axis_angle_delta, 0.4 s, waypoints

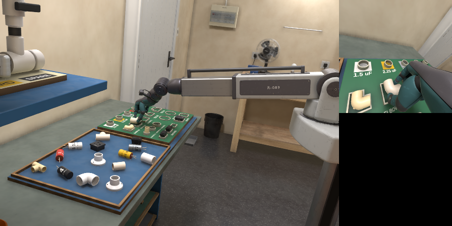R 802 -263 864, 22 12 -97, 53 -85 1, 7, tips 15 26 122, 16 64 122, 7 33 70, -8 29 64, -17 31 57. Base. Camera 622 1097 1337, 1 -95 -30, -99 -5 11

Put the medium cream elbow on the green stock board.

position: 0.0 0.0 -1.0; rotation: -0.09 -0.71 -0.70 0.1; gripper: 0.0; thumb: 0.1 1.3 -0.3; index: 0.2 -1.3 -0.3; middle: 0.0 0.0 0.0; ring: 0.0 0.0 -0.2; little: 0.1 -0.1 0.1
base: 0.0 0.0 0.0
